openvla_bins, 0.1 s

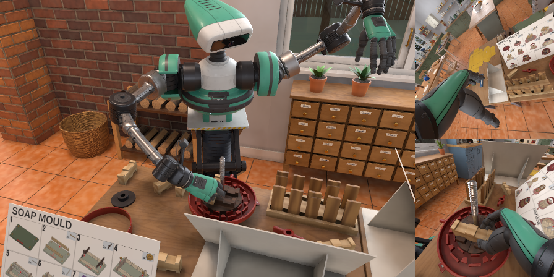R 14 181 1053, 18 46 87, 94 16 -28, 23, tips 16 28 124, 23 65 125, 6 65 125, -10 43 56, -22 42 51. L 482 -227 937, 2 86 51, -3 -51 86, 96, tips 15 12 123, 21 -106 124, 4 -106 125, -13 -107 122, -28 -104 102. Base. Camera 1598, -2 -86 -51

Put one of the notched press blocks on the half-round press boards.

128 128 128 128 128 128 58 125 110 133 129 138 131 129 135 131 128 128 128 128 128 128 128 128 128 128 128 128 255 128 128 128 128 128 128 128 128 128 128 128 128 128 128 128 128 128 128
